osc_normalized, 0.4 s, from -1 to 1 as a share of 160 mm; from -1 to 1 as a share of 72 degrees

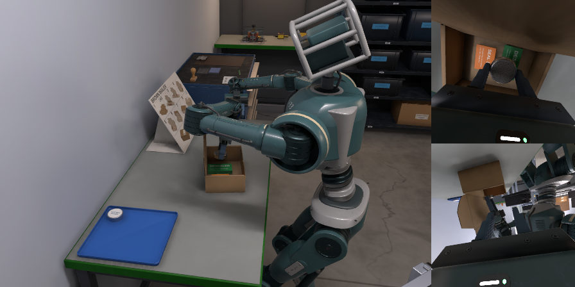R 470 -269 173, -45 81 -37, -87 -49 -1, 40. L 425 -25 107, 18 11 -98, 50 -87 -1, 54. Base. Camera -200 1126 863, 43 -77 -48, -87 -49 -1

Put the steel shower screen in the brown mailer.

[0.000, 0.000, 0.000, 0.000, 0.000, 0.000, 0.27, 0.067, -0.107, -0.347, 0.000, 0.000, 0.000, 0.05, 0.000, 0.000, 0.000]
